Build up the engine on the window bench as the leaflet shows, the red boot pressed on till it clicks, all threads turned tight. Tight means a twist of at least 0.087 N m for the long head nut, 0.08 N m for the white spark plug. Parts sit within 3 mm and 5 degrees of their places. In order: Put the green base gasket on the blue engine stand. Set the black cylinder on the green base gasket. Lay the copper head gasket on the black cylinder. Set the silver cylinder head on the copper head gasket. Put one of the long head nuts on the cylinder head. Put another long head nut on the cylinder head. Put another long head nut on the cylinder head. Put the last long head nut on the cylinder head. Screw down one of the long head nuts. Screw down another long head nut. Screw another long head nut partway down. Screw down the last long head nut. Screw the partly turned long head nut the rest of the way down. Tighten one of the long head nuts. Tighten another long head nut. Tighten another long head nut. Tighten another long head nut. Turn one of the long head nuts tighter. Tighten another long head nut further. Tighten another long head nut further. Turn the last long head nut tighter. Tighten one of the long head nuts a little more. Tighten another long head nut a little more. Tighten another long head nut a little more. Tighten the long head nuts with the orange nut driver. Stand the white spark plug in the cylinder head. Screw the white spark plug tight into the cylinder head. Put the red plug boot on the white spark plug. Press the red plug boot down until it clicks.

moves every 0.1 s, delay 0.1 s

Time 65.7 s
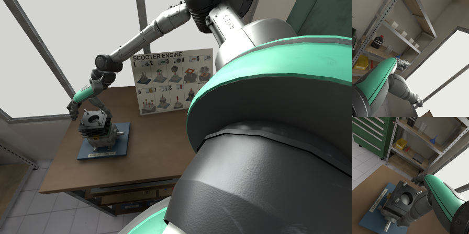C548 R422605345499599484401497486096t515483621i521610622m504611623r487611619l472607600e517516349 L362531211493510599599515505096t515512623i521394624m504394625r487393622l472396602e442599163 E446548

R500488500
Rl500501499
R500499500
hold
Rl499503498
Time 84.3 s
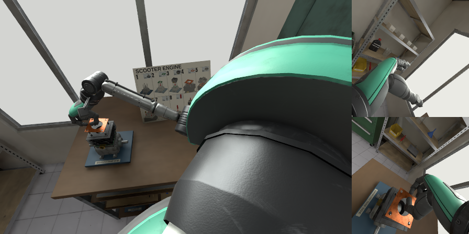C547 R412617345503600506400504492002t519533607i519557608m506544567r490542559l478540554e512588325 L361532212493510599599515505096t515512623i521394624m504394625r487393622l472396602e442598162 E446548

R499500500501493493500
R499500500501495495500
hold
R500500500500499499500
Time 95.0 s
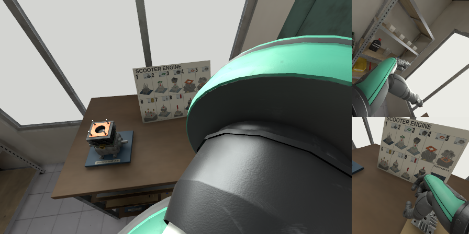C547 R531636368452586485467498594020t516522606i517571608m506543574r490540566l479540559e580586272 L361532212493510599599515505096t515512623i521394624m504394625r487393622l472396602e442598163 E446548

R540514506497514506500
R524516504499508503500
R509517501500503501500
R501512500
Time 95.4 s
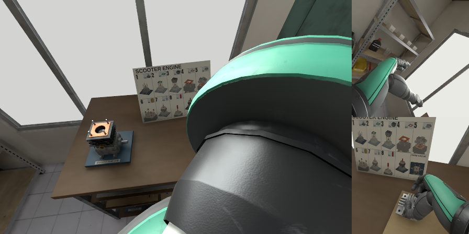C547 R547642372443582492486500599020t516522606i517571608m506543574r490540566l479540559e577588269 L361531212493510599599515505096t515512623i521394624m504394625r487393622l472396602e441598162 E446548

hold
hold
hold
Rt500499501i500501502m500500501
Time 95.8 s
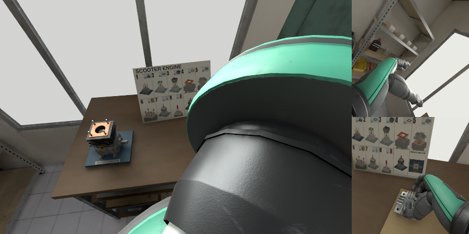C547 R548645371443582492487500599020t516522606i517571608m506543574r490540566l479540559e577589270 L361532212493510599599515505096t515512623i521394624m504394625r487393622l472396602e442598162 E446548

Rt501495509i500508511m499501512
Rt502483517i501521517m498511533
Rt499472516i505529514m499540547
Rt500472508i507524505m501560538
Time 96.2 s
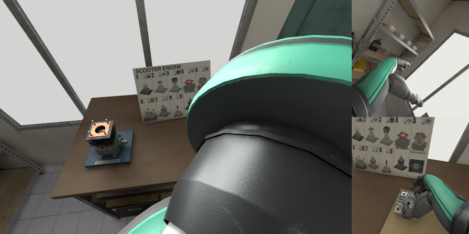C547 R548645371443582492487500599040t518512619i517587623m505547597r490540566l479540559e577589270 L361532212493510599599515505096t515512623i521394624m504394625r487393622l472396602e442598162 E446548

Rt498483501m502548520
Rt498492499i503504499m502530503
Rt498497499
hold
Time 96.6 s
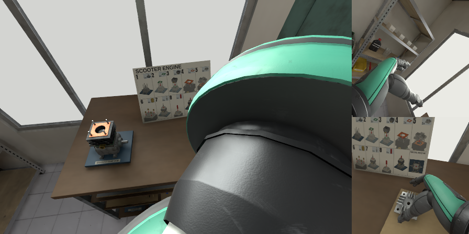C547 R548645372443582492487500599096t515489623i523603625m506603626r490540566l479540559e577589270 L361532212493510599599515505096t515512623i521394624m504394625r487393622l472396602e442598162 E446548

hold
R502507499t500505501i500495501m500495499
R503514498500500499500t500506501i500495501
R502516498i500495501
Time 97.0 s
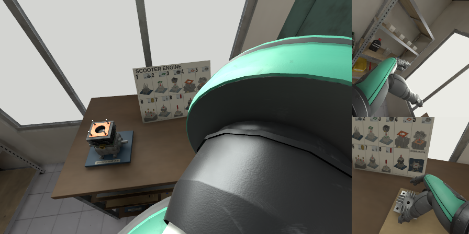C547 R548647371443582492487500599096t515491624i523603625m507604625r490540566l479540559e576589270 L361532212493510599599515505096t515512623i521394624m504394625r487393622l472396602e442598162 E446548

R501515499t500505501m500499500
R500514499t500501500m500498500
R500511500
R500506500
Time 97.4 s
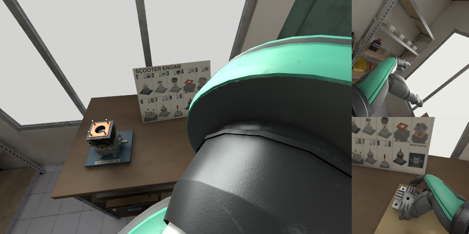C547 R549653371443582492487500599090t515496624i523600626m506600625r490540566l479540559e574591271 L361532212493510599599515505096t515512623i521394624m504394625r487393622l472396602e442598162 E446548

R500502500t500499500
hold
hold
Rt500504500i500498500m500496501
Rt500509500i500492500m500490501
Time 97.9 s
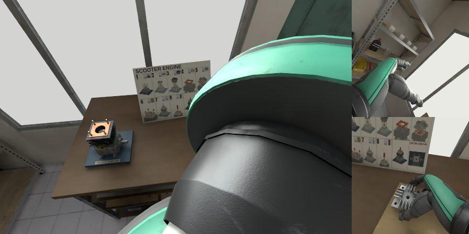C547 R549654371443582493487500599090t515494624i523600626m506600625r490540566l479540559e574591271 L361532212493510599599515505096t515512623i521394624m504394625r487393622l472396602e442598162 E446548

Rt500512500i500489500m500487500
Rt500512500i500490500m500488500
Rt500503500i500490500m500497500
Rt500507501i500499500
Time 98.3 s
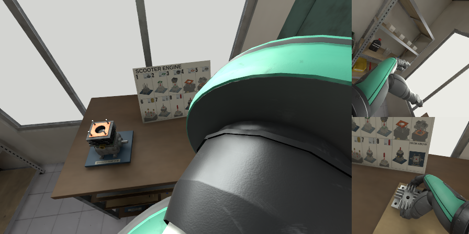C547 R549654371443582493487500599072t515503624i523590626m506590625r490540566l479540559e574591271 L361532212493510599599515505096t515512623i521394624m504394625r487393622l472396602e442598162 E446548

Rt500519500i500495500m500493499r500500498l500500498
Rt501531497i499491500m500487498r500500497
Rt501532497i499487501m500485498l500500497
Rt501531496i499485500m499484497r500500497
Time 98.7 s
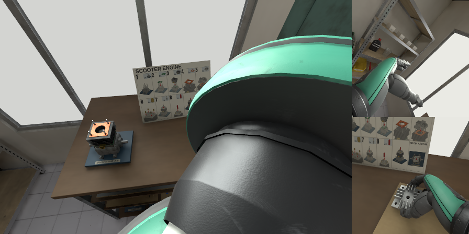C547 R549654371443582492487500599070t516505625i523590625m507590625r491540564l479540558e574591271 L361532212493510599599515505096t515512623i521394624m504394625r487393622l472396602e442598163 E446548

Rm499483497r500500497l500500498
Rl501500498
Rr500500497l501501498
R500499500
R500495500r499500497l500500498
R500490500
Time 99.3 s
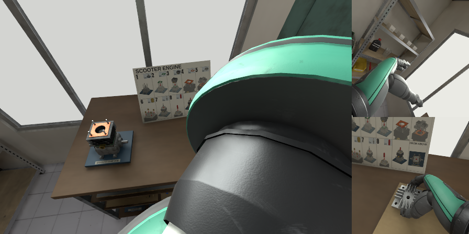C547 R549654371443582492487500599069t515505624i524590626m506590625r491540560l479540554e574591271 L361532212493510599599515505096t515512623i521394624m504394625r487393622l472396602e442598162 E446548

R500485500m501484498r500501498l500500498
R500483500
R500483500
R500485500r499501499l500501499
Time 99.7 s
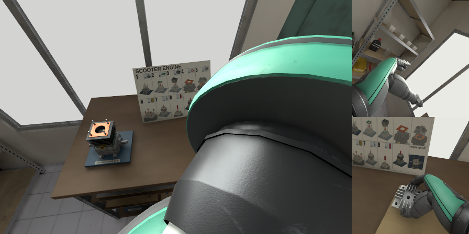C547 R549649371444582492487500599069t515505624i524589626m506590625r491540557l479540552e575590269 L361531212493510599599515505096t515512623i521394624m504394625r487393622l472396602e441598162 E446548

R500491500
hold
Rr500502499l500501499
hold
R498498500
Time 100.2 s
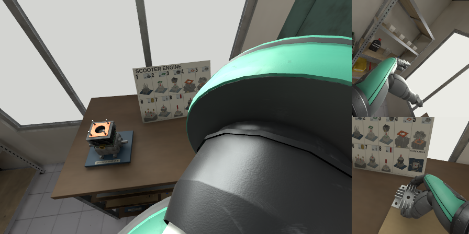C547 R549645371444582492487500599069t515505624i524589626m506590625r490542556l478542551e576589269 L361531212493510599599515505096t515512623i521394624m504394625r487393622l472396602e441598162 E446548

R489494498
R479489496
R468484494
R459480492
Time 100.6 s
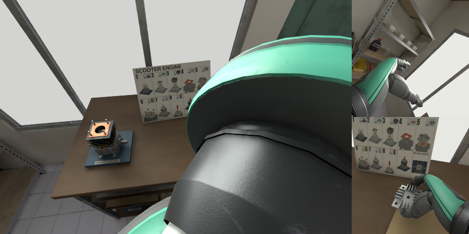C547 R542642370444582493487500599069t514505624i524589626m506590625r490543556l478542551e576589267 L361531212493510599599515505096t515512623i521394624m504394625r487393622l472396602e441598162 E446548

R454479491
R452478491t503530497i498486500e500499496
R452477491e503497500
R452477491500499500500e505497505
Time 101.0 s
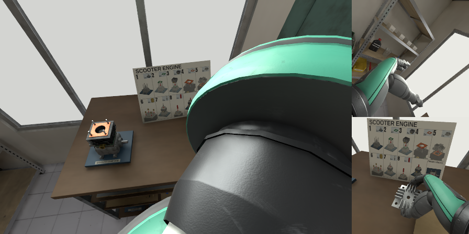C547 R523634366444583492487500599069t515505625i524589626m506590625r490543556l478542551e576589264 L361532212493510599599515505096t515512623i521394624m504394625r487393622l472396602e442598162 E446548

R452477491e509495512
R451477491e505499515
R451478491500500500500e492509513
R451478491e483516513
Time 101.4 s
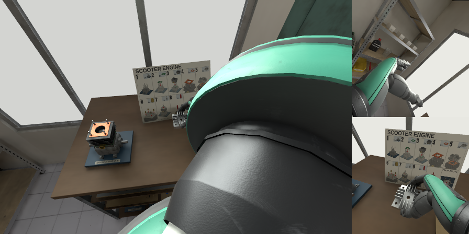C547 R502624361445583492486500599069t515505625i524589626m506590625r490543556l478542551e578588268 L361532212493510599599515505096t515512623i521394624m504394625r487393622l472396602e441598162 E446548

R452477491e483516517
R452477490e480517520
R452478490e474519521
R452478491e469519523
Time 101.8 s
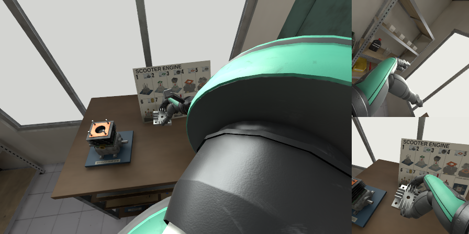C547 R481615357445583493487500599069t515505625i524589626m506590625r490543556l478542551e570595275 L361532212493510599599515505096t515512623i521394624m504394625r487393622l472396602e442598162 E446548

R452477491e466517526
R452477491e463514527
R452478490
R452478490500500500500
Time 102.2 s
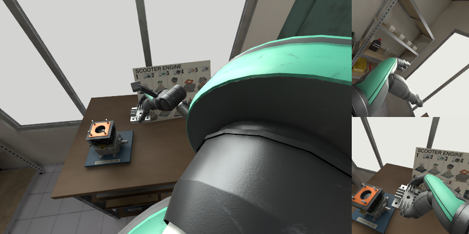C547 R460606353446584493487500599069t515505625i524589626m506590625r490543556l478542551e555602286 L361531212493510599599515505096t515512623i521394624m504394625r487393622l472396602e442598162 E446548

R456480491
R463483493
R476495495
R489506497
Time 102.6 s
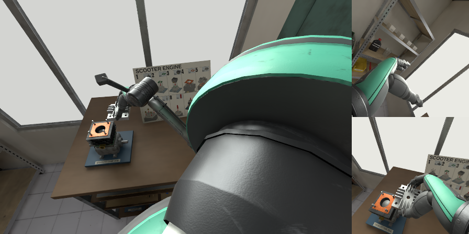C547 R443598350446584493487499599069t515505625i524589626m506590625r490543556l478542551e538605295 L361532212493510599599514505096t515512623i521394624m504394625r487393622l472396602e442598162 E446548

R498508499
R501502500500500500500
hold
hold
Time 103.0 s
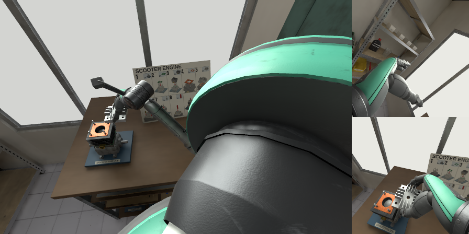C547 R441601349446584493487500599069t515505625i524589626m506590625r490543556l478542551e536605294 L361531212493510599599515505096t515512623i521394624m504394625r487393622l472396602e441598162 E446548

R491502497i497486499m501484498
R480505495e488499504
R469507492e486497514
R465508491500500499500e482496515
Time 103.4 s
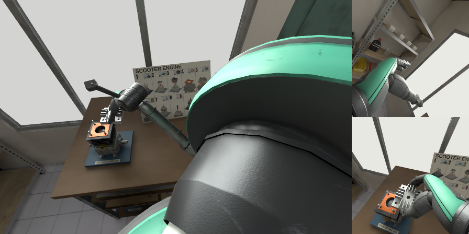C547 R435603348446584493487500599069t515505625i523589625m506590625r490543556l478542551e533606295 L361531212493510599599515505096t515512623i521394624m504394625r487393622l472396602e441598162 E446548

R465509491e477498508
R469508492e480497508
R479509494e491497509
R490508497e499498508
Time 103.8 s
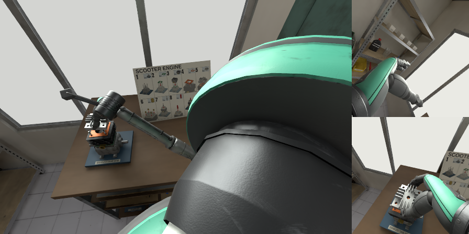C547 R422607344447585493487500599069t515505625i522589625m506590625r490543556l478542551e525604300 L361532212493510599599514505096t515512623i521394624m504394625r487393622l472396602e442598162 E446548

R498505499e502499504
hold
hold
R500499499
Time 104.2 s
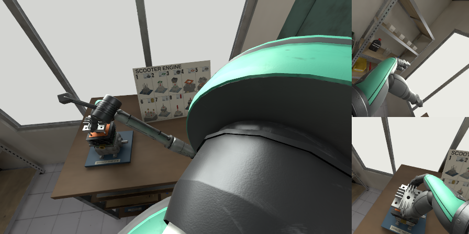C547 R420609344447585493487500599069t515505625i522589625m506590625r490543556l478542551e525604302 L361531212493510599599515505096t515512623i521394624m504394625r487393622l472396602e442598162 E446548

hold
R499499500501499498500
R499499501501498496500
R500500501
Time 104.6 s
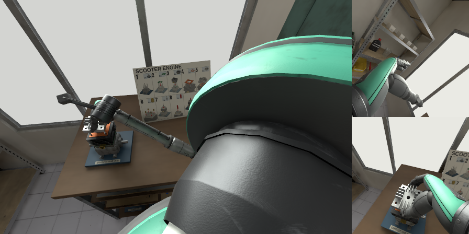C547 R420610344449586494486499599069t515505625i522589625m506590625r490543556l478542551e524603302 L361532212493510599599515505096t515512623i521394624m504394625r487393622l472396602e442598162 E446548

R500503500500499499500
R501505500
R501505500
R500504500
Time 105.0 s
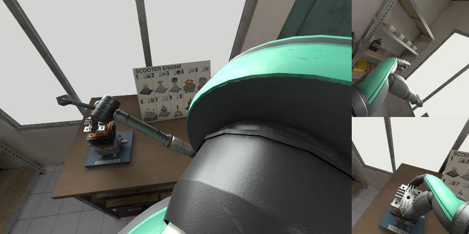C547 R420612344451587493485499599069t515505625i522589625m506590625r490543556l478542551e524603303 L361532212493510599599515505096t515512623i521394624m504394625r487393622l472396602e442598162 E446548

R500504500t501530496i499486500m501484498
R500504500
R500504500
R500504500
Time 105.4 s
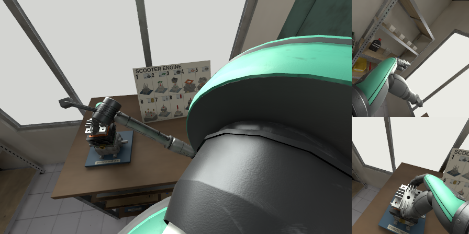C547 R420614344451587493485499599069t515505624i523589625m506590625r490543556l478542551e525603302 L361532212493510599599515505096t515512623i521394624m504394625r487393622l472396602e442598162 E446548

R501505500
R501505500
R500505500
R500505500
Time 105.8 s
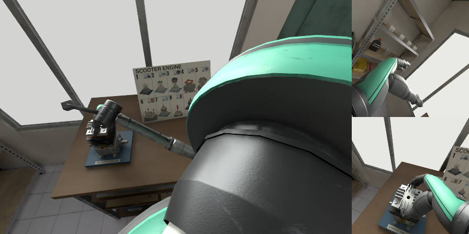C547 R420616344451587493485499599069t515505624i523589625m506590625r490543556l478542551e525604302 L361532212493510599599515505096t515512623i521394624m504394625r487393622l472396602e442598162 E446548

R500504500
R500502500
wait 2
R500499500
hold
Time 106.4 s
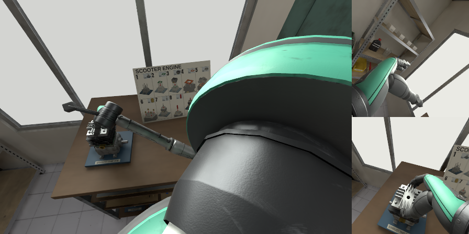C547 R419617344450586493485499599069t516505624i523590625m506590625r490543556l478542551e526604301 L361532212493510599599515505096t515512623i521394624m504394625r487393622l472396602e442598163 E446548

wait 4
R500500500t500515499i499493500m501492499
Rt500501500i500500501m500499500
Rt500499500i500501500m500501500
Rt500499500i500502500m500502500
Rt500499500i500502500m500502500
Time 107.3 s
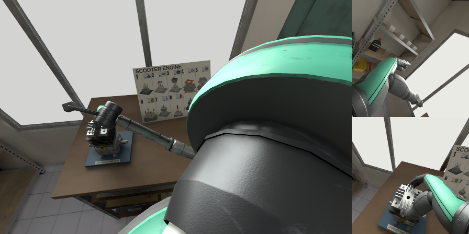C547 R420617344450587493485499599073t515503624i523591626m506591625r490543556l478542551e526604301 L361532212493510599599515505096t515512623i521394624m504394625r487393622l472396602e442598162 E446548

Rt500498500i500503500m500503500
Rt500491500i500508500m500508500r500499504l500498503
Rt500489500i500510500m500510500
Ri500507500m500507500r500498507l501498506
Rt500497500l500500504
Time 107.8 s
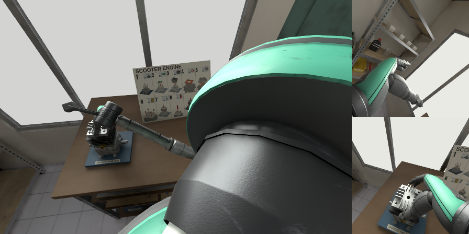C547 R420617344450587493485499599093t515493624i523602625m506601625r490542559l478540553e526604301 L361532212493510599599515505096t515512623i521394624m504394625r487393622l472396602e442598162 E446548

Rr500500503l500500503
Rr500500502l500500502
R500495500r500500502
R500485500
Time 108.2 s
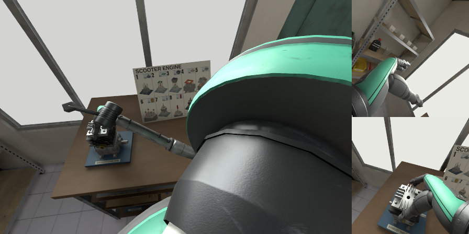C547 R420617344451587493485499599095t515492624i523602625m507602625r490541564l478540557e526604301 L361532212493510599599515505096t515512623i521394624m504394625r487393622l472396602e442598162 E446548

R500480500r500500502l500500501
R500482500r500499501
R500487500
R500494500l501500501
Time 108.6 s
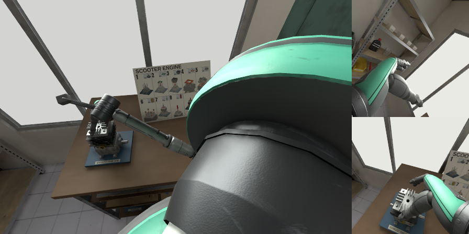C547 R420610344450587493485499599095t515492624i523602625m507602625r490540566l478540559e524603303 L361532212493510599599515505096t515512623i521394624m504394625r487393622l472396602e442598162 E446548

Rl501499501
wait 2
Rm500499500
Rt500499500i498501500m499486499
Rt500498499i495502499m498457484
Rt500497499i493503498m499446461
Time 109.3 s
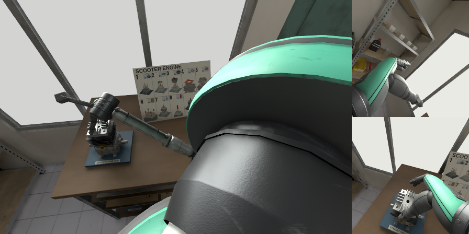C547 R420609344450587493485499599094t515492624i523602625m506599625r490540566l479539560e523603303 L361532212493510599599515505096t515512623i521394624m504394625r487393622l472396602e442598162 E446548

Rt500497499i494504498m501460454
Rm501483465
hold
Rm500499494
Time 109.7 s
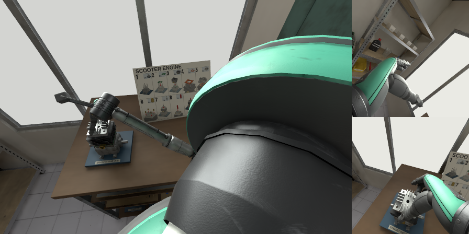C547 R420609344450587493485499599070t515488623i516603625m506545580r490540566l479539560e523603303 L361532212493510599599515505096t515512623i521394624m504394625r487393622l472396602e442598162 E446548

hold
hold
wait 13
R511495503500499500500t500508502i500497501
R523491506500497500500t500513501i500492501
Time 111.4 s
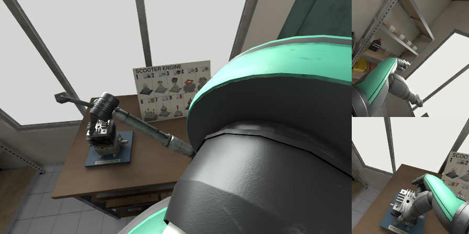C547 R420609344451587493485499599071t515488623i515604624m506544574r490540566l479539560e523603303 L361532212493510599599515505096t515512623i521394624m504394625r487393622l472396602e442598162 E446548

R535488509500495500500t500516501i500488501
R543485511500494500500t500512500i500490500
R548483512500494500500t500511500
R549483511500493499500t500513500i500494499
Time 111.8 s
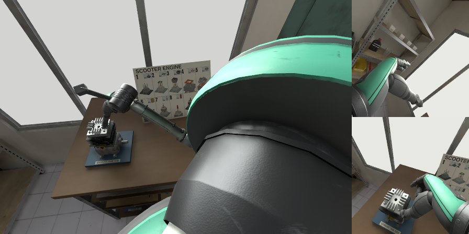C547 R433604348451587490479499598049t515504624i515591627m506544574r490540566l479539560e535602305 L361532212493510599599515505096t515512623i521394624m504394625r487393622l472396602e442598162 E446548

R550485510500493499500t500513500i500490500e545488502
R550486509500493500500t500511500i500489500
R551488507500493500500t500509500i500489500
R553490505500492499500t500508500i500488500
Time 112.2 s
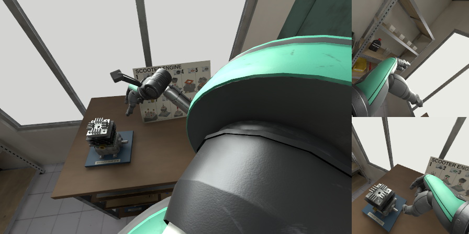C547 R455598352452587485469499595030t515517625i515581626m506544574r490540566l479539560e554598305 L361532212493510599599515505096t515512623i521394624m504394625r487393622l472396602e442598162 E446548

R554492503500492499500t500508500i500487500
R553495501500492500500t500502499i500495499
R553497498500492500500t501512497i501486497m500500498r500501498l500501498
R554499497500493499500t500502500i500497500m500500501r500501500l500501500
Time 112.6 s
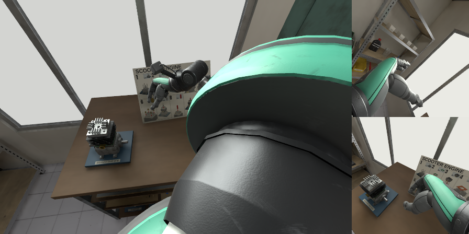C547 R478594353455587479457499590015t515526624i516568626m506544574r490540566l479539560e569593295 L361532212493510599599515505096t515512623i521394624m504394625r487393622l472396602e442598162 E446548

R554500496500493499500t500508498i500491498m500500499r500500499l500500499
R553501495499492499500t499496501i499503501m500500502r500500501l500499501
R553503495499492499500t499497501m500500501
R553505494499492499500
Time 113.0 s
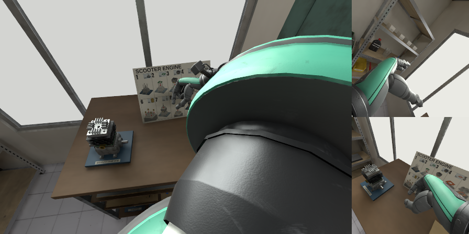C547 R501593352458587475447499585005t515532623i516561624m506544573r490540565l479539559e577589281 L361532212493510599599515505096t515512623i521394624m504394625r487393622l472396602e442598163 E446548

R552509493499492500500
R551514491499492500500
R549521489499492499500
R546525488499493499500
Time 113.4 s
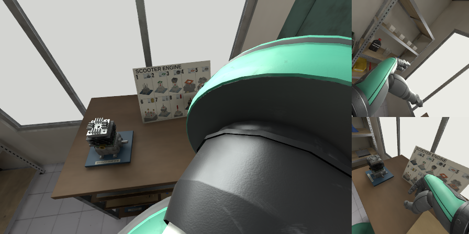C547 R523597348461587469438499578011t515528624i515565625m506543574r490540566l479539559e580586270 L361532212493510599599515505096t515512623i521394624m504394625r487393622l472396602e442598162 E446548

R542530487500494499500
R539534486500495499500
R536537486499495499500
R534539485499494499500
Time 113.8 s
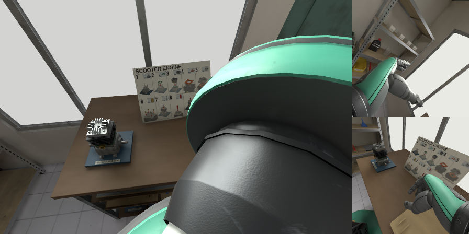C547 R542609343464587466431499572011t515528624i515565625m506543574r490540566l479539559e579584262 L361532212493510599599515505096t515512623i521394624m504394625r487393622l472396602e442598162 E446548

R532539485500494499500
R532539485500495499500
R533539485500495499500
R532539485500495499500
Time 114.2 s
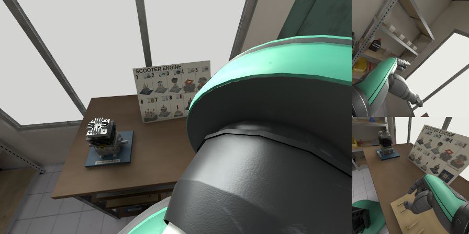C547 R557626336467587463425500566011t515528624i515565625m506543574r490540566l479539559e579584259 L361532212493510599599515505096t515512623i521394624m504394625r487393622l472396602e442598162 E446548

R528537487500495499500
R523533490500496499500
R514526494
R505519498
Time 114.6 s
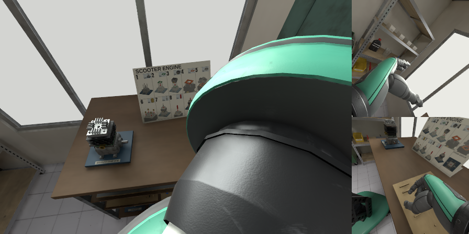C547 R569642331469587461421500561011t515528624i515565625m506543574r490540566l479539559e579584261 L361532212493510599599515505096t515512623i521394624m504394625r487393622l472396602e442598163 E446548

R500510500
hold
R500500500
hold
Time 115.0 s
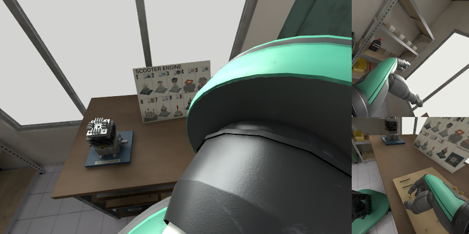C547 R571647330470587461421500561011t515528624i515565625m506543574r490540566l479539559e579585262 L361532212493510599599515505096t515512623i521394624m504394625r487393622l472396602e442598162 E446548

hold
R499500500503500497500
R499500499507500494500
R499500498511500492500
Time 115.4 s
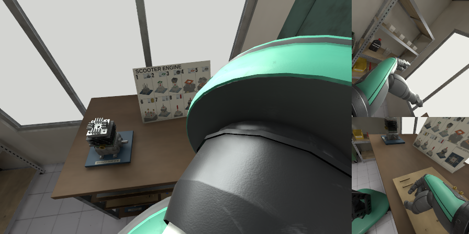C547 R570648330472588462421501561011t515528624i515565625m506543574r490540566l479539559e578585261 L361532212493510599599515505096t515512623i521394624m504394625r487393622l472396602e442598162 E446548

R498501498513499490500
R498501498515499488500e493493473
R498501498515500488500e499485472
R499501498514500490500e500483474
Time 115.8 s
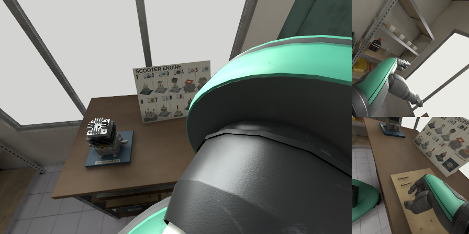C547 R570648330485597480420500560011t515528624i515565625m506543574r490540566l479539559e575584251 L361532212493510599599515505096t515512623i521394624m504394625r487393622l472396602e442598163 E446548

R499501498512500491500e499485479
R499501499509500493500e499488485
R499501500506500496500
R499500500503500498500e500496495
